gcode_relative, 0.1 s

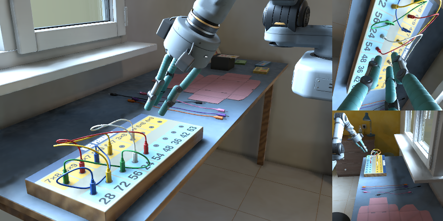R 405 442 189, 49 1 -87, 37 90 22, 24. Camera 57 1030 430, 45 -82 -35, -88 -48 0

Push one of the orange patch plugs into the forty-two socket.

G91 G1 X2.1 Y-21.6 Z0.3 A-2.4 B2.6 C4.8 S23.9
